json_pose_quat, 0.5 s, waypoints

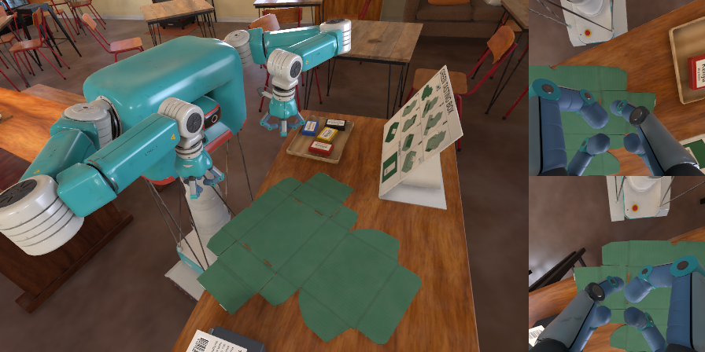R 278 -180 202, -8 1 -100, 77 63 -6, 5, tips 0 1 123, 18 0 94, 0 19 94, -18 0 94. L 312 134 198, -9 0 -100, -62 78 6, 6, tips 0 0 123, 20 0 91, 0 -19 91, -19 0 91. Base. Camera 768 -484 719, -49 56 -67, 79 60 -8
{"right": {"position": [0.278, -0.180, 0.202], "rotation": [0.040, -0.427, -0.903, 0.014], "gripper": 0.005, "thumb": [0.000, 0.001, 0.123], "index": [0.018, 0.000, 0.094], "middle": [0.000, 0.019, 0.094], "ring": [-0.018, 0.000, 0.094]}, "left": {"position": [0.312, 0.134, 0.198], "rotation": [0.043, 0.330, -0.943, -0.015], "gripper": 0.006, "thumb": [0.000, 0.000, 0.123], "index": [0.020, 0.000, 0.091], "middle": [0.000, -0.019, 0.091], "ring": [-0.019, 0.000, 0.091]}, "base": [0.000, 0.000, 0.000]}

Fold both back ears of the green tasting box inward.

{"right": {"position": [0.330, -0.198, 0.168], "rotation": [0.005, -0.502, -0.865, -0.014], "gripper": 0.007, "thumb": [0.000, 0.000, 0.123], "index": [0.019, 0.000, 0.091], "middle": [0.000, 0.019, 0.091], "ring": [-0.020, 0.000, 0.091]}, "left": {"position": [0.366, 0.138, 0.165], "rotation": [0.006, 0.409, -0.913, 0.016], "middle": [0.000, -0.020, 0.091]}, "base": [0.000, 0.000, 0.001]}
